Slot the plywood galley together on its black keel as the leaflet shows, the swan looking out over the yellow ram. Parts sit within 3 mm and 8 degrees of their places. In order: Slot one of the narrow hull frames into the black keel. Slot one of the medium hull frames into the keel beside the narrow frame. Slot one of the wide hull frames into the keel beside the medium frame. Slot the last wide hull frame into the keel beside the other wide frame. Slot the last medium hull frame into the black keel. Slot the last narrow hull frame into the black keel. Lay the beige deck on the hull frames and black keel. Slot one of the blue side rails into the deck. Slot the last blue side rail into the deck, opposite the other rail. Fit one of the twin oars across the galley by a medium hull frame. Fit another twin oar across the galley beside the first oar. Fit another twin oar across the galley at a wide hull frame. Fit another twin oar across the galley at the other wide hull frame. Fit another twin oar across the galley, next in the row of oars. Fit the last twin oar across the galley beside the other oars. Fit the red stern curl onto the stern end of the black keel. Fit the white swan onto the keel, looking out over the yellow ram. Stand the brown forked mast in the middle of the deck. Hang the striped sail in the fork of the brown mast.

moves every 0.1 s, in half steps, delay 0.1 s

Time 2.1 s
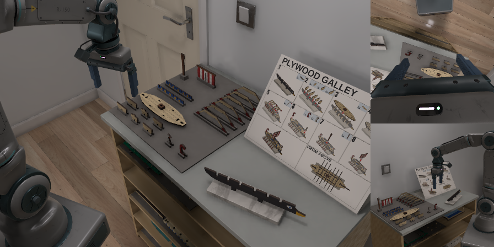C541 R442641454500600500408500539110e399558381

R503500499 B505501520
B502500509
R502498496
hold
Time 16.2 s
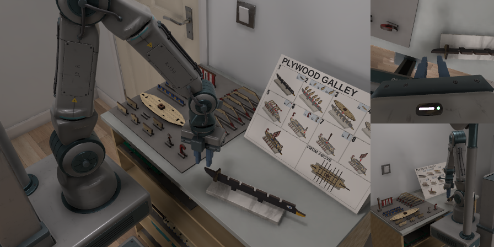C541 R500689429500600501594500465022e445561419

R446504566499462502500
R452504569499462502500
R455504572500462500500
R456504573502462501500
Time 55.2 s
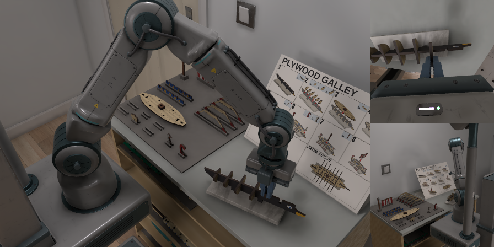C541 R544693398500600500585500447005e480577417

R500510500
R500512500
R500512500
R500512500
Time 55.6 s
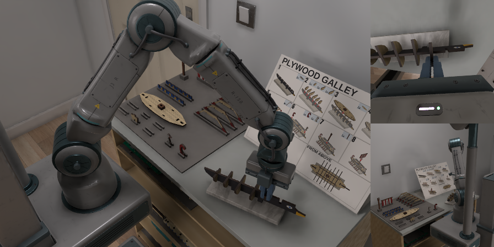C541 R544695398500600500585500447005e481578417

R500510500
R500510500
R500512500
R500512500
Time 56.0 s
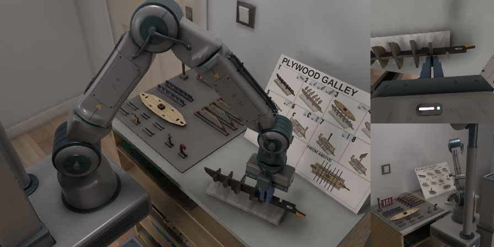C541 R544698398500600500585500447005e483578417

R500510500
R500506500
hold
hold
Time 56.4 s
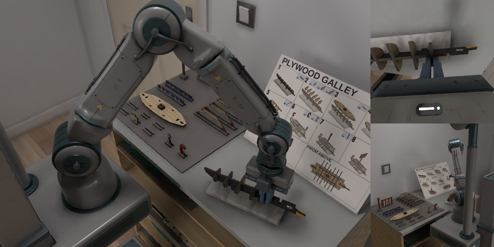C541 R544699398500600500585500447005e484579417

hold
R500500500499500502510
R500500500499500502509
hold
hold
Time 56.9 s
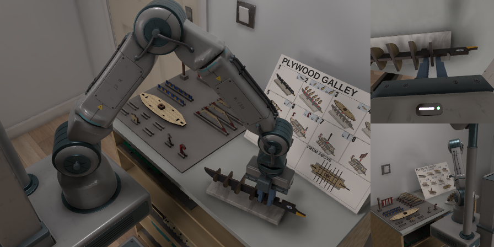C541 R544699398499600500585501447014e484579418

hold
hold
R500482500
R497462501500500500508
R489446511500498500500
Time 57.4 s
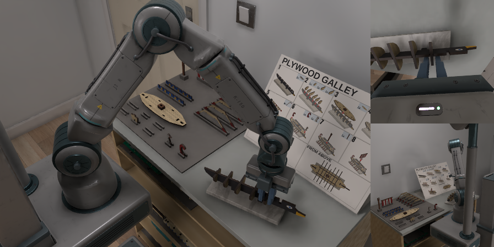C541 R544696398499600500585501447023e482578418

R477444523500494500500
R455454544500486500500
R436468564500476500500
R424484577500470500500
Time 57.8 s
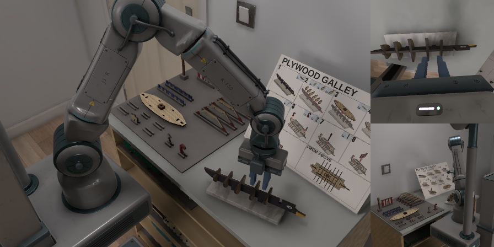C541 R535686407500600500590500455022e470570420

R421496580500470500500
R421502580502470501500
R421504580502470501500
R421504580500470500500
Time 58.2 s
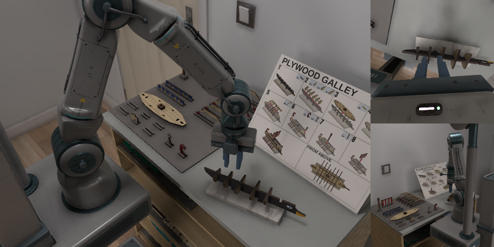C541 R519686423500600500597500476022e457565422

R421506580499470502500
R419506579499468502500
R421506580502468501500
R421504580502470501500
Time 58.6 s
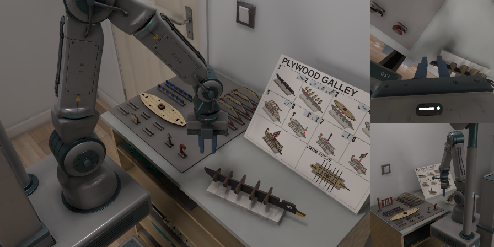C541 R502687439500600500600500498022e447562423

R421504580502470501500
R421504580500470500500
R421504580500470500500
R421506580500470500500
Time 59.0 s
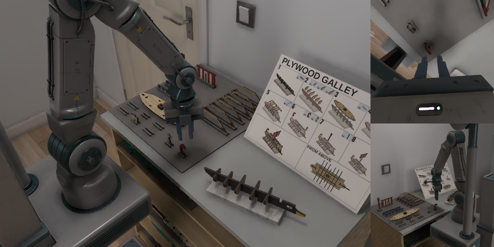C541 R486688456500600500598500520022e441561424

R421506580501470503500
R422504578501470503500
R422504578502470501500
R421506580500468500500
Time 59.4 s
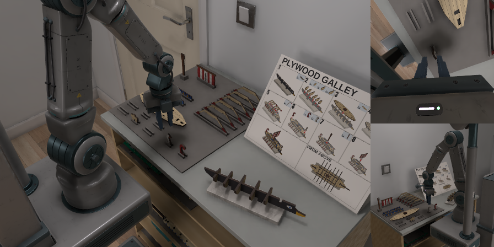C541 R470689472500600500591500540022e438561428

R421506580500468500500
R421508580502470501500
R423514576502472501500e501514544
R433524567499478502500
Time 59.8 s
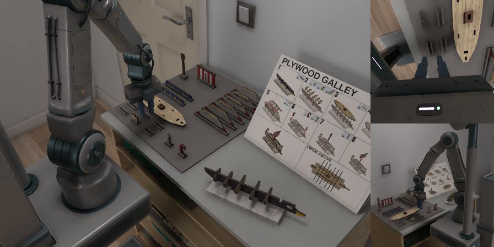C541 R453691488500600500580500559022e436563436

R446532556499484502500
R466534534502492501500
R486530513
R499518502
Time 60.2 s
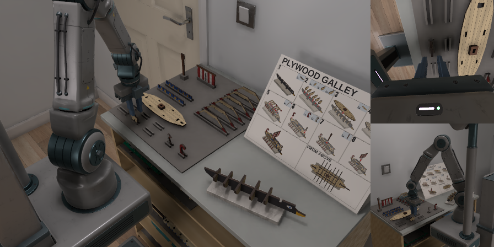C541 R446698496500600500576500565022e437567446

hold
hold
hold
R500512500
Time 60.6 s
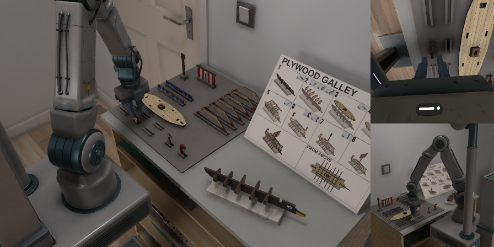C541 R446699496500600500576500565022e437567447

R500526500
R500534500
R501532498
R499520497
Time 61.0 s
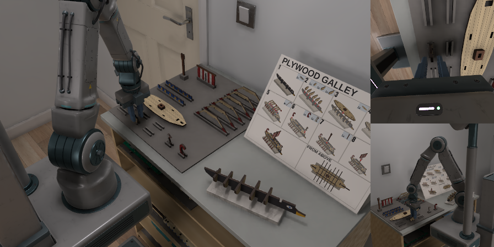C541 R446704496500600500576500565022e439570452

hold
hold
R500498500500500500478
hold
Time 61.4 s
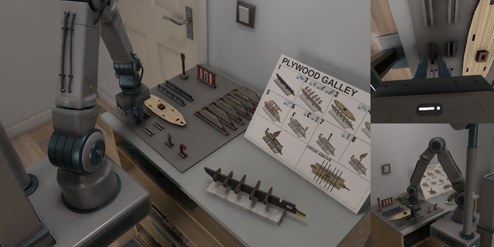C541 R446705496500600500576500565022e439570453

R500500500
hold
hold
hold
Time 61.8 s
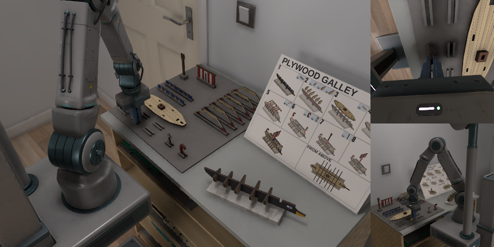C541 R446705496500600500576500565005e439570452

R500490500
R500480500
R500470500
R503468497
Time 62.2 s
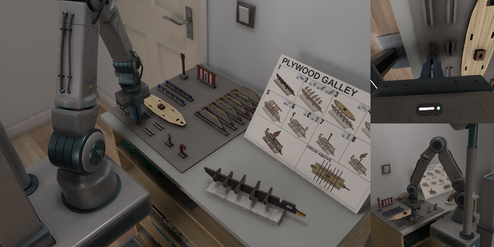C541 R446702496500600500576500565005e438568449

R521464487500502500500
R540462471500506500500
R568468453499516502500
R584476440499524502500
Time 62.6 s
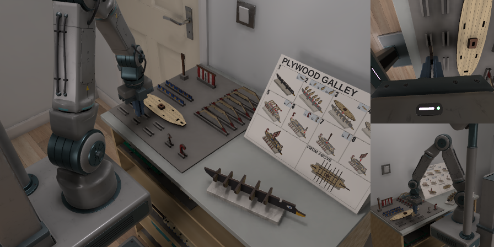C541 R453695490500600500579500561005e438565440

R593484433500528500500
R594488431498530499500
R593490428498530499500
R591490428498530499500
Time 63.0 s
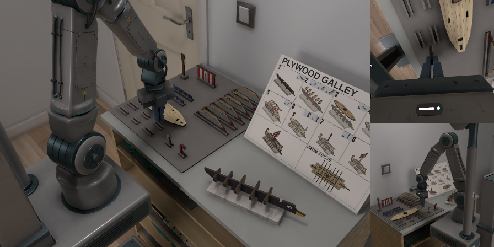C541 R472692476499600500590501543005e442563433

R589490422501530498500
R585490421501532498500
R584492418500532500500
R584492418498530499500
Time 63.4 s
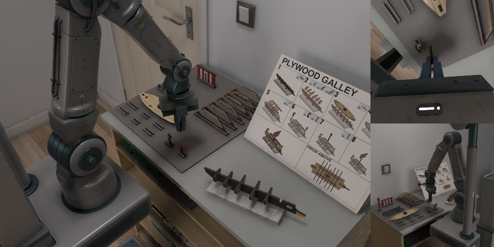C541 R490690460499600501598501522005e446562428

R582490417498530499500
R581490417498530499500
R579490416500530500500
R579492414500530500500
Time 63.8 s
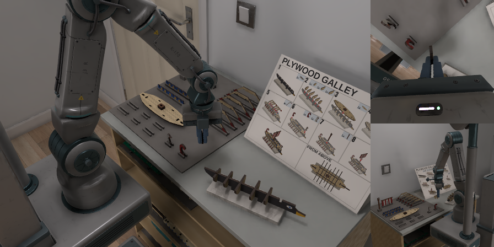C541 R507688443499600501600501501005e452564425

R578492413500530500500
R578490413498530499500e543512481
R576490413498530499500
R577490411500532500500
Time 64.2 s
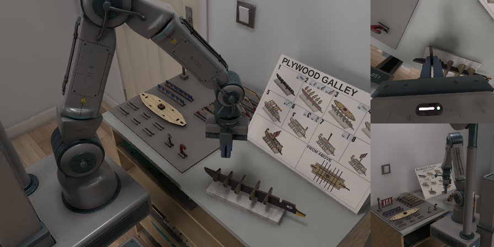C541 R523686425499600501598501479005e460566421

R578492413500532500500
R578492413500530500500
R576494413498530499500
R575498414498528499500
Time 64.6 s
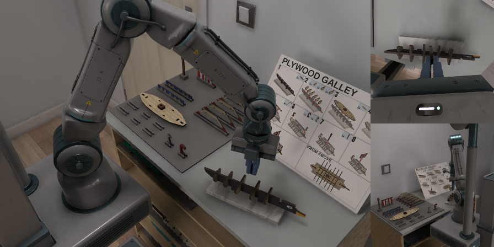C541 R539684407499600501591501458005e472571418

R567510422500522500500
R558522435501516498500
R536528461
R515528485499504497500
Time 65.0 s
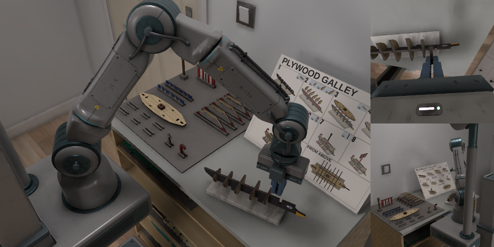C541 R551688394499600501585502447005e483578415

R503518497
R500508500500500500500
hold
hold
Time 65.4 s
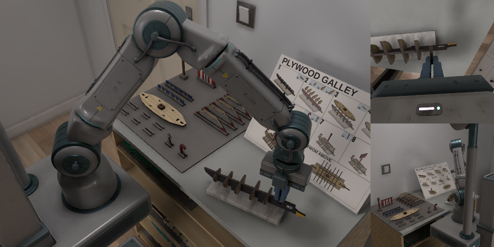C541 R552690394500600501585501447005e484579415

hold
R499504502501500498500
R499508502
R500510500
R500510500
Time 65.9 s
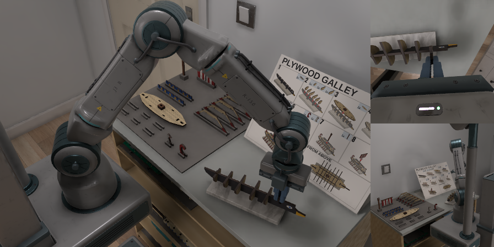C541 R551692394500600501585500447005e484580415

R500512500
R500510500
R500510500
R500510500
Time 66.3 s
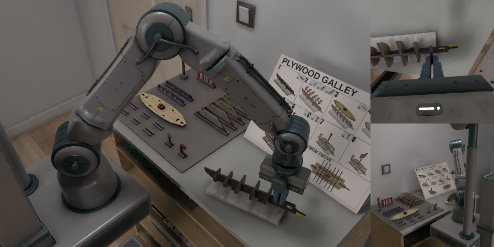C541 R552694394500600501585500447005e486580414

R500512500
R500512500
R500512500
R500510500
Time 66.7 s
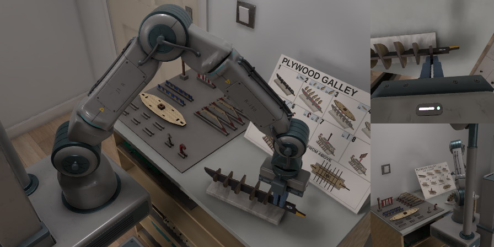C541 R552696394500600501585500447005e487582414

R500512500
R500512500
R500510500
R500510500
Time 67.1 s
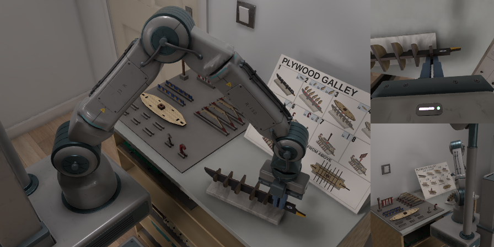C541 R552699394500600501585500447005e488583414

hold
hold
hold
R500500500500500500510
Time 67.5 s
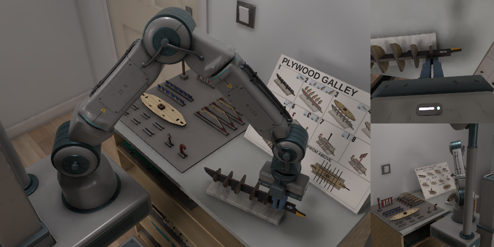C541 R552699394500600501585500447005e488583414

R500500500500500500509
hold
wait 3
R500488500
R498478499
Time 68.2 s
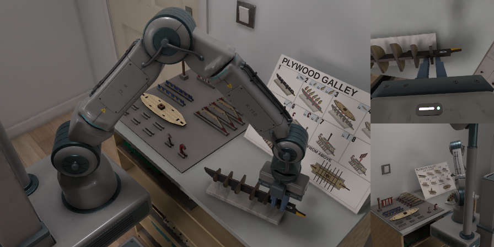C541 R552699394500600501585501447014e488583414

R500470500
R499466502500500500520
R493456512500498500500
R483448525500494500500
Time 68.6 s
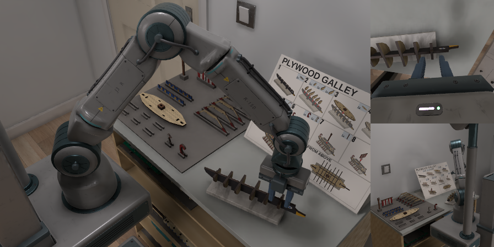C541 R551692394500600501585500447034e484579415

R463454552500486500500
R447470573498478499500
R439486587498474499500
R436498590500472500500e448472515
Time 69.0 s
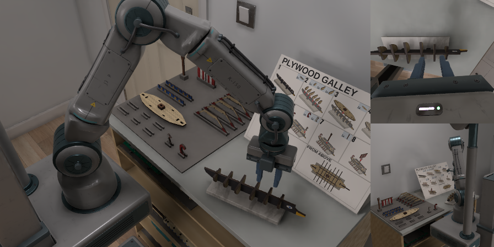C541 R541685408501600501591499459034e472572420

R437506588500472500500
R437506588499472502500
R435506592499472502500
R438508591500472500500
